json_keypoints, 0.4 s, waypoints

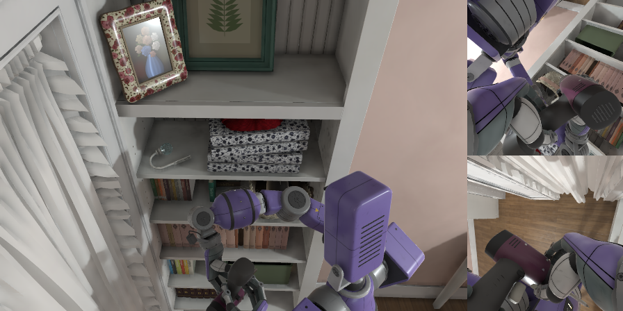R 210 233 1334, -97 -13 -19, 13 38 -91, 42, tips 14 20 124, 23 80 126, 5 75 125, -10 43 55. L 186 258 1423, 96 -26 4, 23 89 39, 35, tips 15 -17 124, 17 -68 125, 4 -67 125, -13 -70 121. Camera -147 557 2285, 55 -50 -68, -68 -73 -1
{"right": {"points": [327.3, 248.0, 1357.0, 206.4, 221.1, 1362.6, 214.6, 245.0, 1305.5], "thumb": [13.9, 20.1, 123.9], "index": [22.8, 79.6, 125.6], "middle": [4.9, 75.5, 125.1], "ring": [-10.2, 43.4, 55.3]}, "left": {"points": [69.9, 289.4, 1419.0, 191.9, 282.4, 1434.2, 179.2, 233.1, 1412.6], "thumb": [15.1, -17.1, 124.1], "index": [17.3, -67.7, 125.1], "middle": [3.9, -67.3, 125.1], "ring": [-12.7, -69.8, 121.4]}}

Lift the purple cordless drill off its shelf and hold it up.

{"right": {"points": [316.5, 248.5, 1383.9, 197.9, 224.9, 1401.7, 196.8, 244.8, 1359.6], "thumb": [16.3, 61.0, 107.8], "index": [20.9, 51.4, 118.5], "middle": [5.0, 50.2, 115.5], "ring": [-10.2, 43.5, 55.2]}, "left": {"points": [72.7, 287.3, 1487.6, 193.3, 273.2, 1479.3, 181.1, 237.3, 1464.1], "thumb": [19.5, -62.2, 106.7], "index": [19.7, -39.9, 114.4], "middle": [4.7, -51.5, 119.1], "ring": [-12.2, -64.1, 120.1]}}
